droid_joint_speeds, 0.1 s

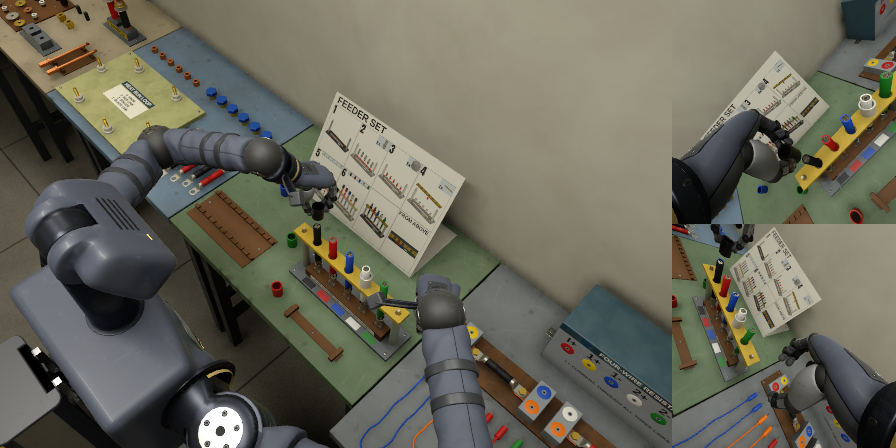R joints 104 72 -98 122 86 -56 17, 481 -241 1072, 0 0 -100, 82 57 0, 50, tips 15 14 124, 24 79 125, 7 79 125, -10 40 66, -21 39 59. L joints 71 36 -61 118 52 -93 55, 514 85 1069, -1 1 -100, -97 26 1, 19, tips 15 -28 125, 24 -62 126, 6 -63 125, -10 -43 56, -22 -42 51. Torso joints 729. Base. Camera 11 -491 2027, 42 43 -80, 72 -69 0

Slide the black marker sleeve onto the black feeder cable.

[-0.01, 0.01, 0.00, -0.01, 0.01, 0.01, -0.02, 0.48, 0.000, 0.000, 0.000, 0.000, 0.000, 0.000, 0.000, 0.000, 0.000, 0.000, 0.000, 0.000, 0.000, 0.000, 0.000, -0.03, 0.01, -0.01, 0.00, -0.03, 0.02, 0.00, 0.95, 0.000, 0.000, 0.000, 0.000, 0.000, 0.000, 0.000, 0.000, 0.000, 0.000, 0.000, 0.000, 0.000, 0.000, 0.000, 0.000, 0.000, 0.000, 0.00]
